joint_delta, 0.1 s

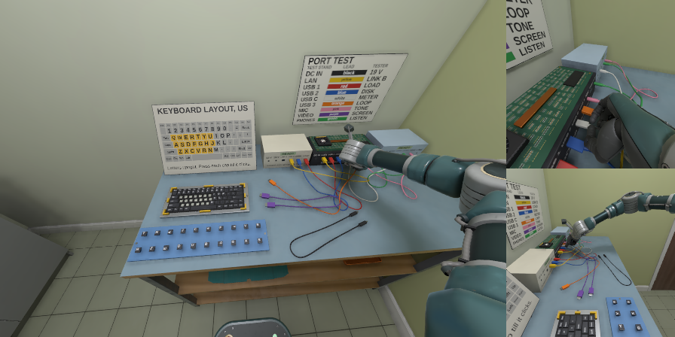R joints 92 56 -120 74 -135 57 -34, 670 -479 45, 55 3 -83, 1 -100 -3, 0, tips 16 39 105, 18 57 108, 6 43 75, -10 40 66, -21 39 59. Torso joints 667. Base. Head -4 45. Camera 131 -10 571, 70 -5 -71, -7 -100 0

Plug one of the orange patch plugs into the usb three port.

R497492502488506494494501t502505498i501494497m500500498r500500498l500500498 B500500500
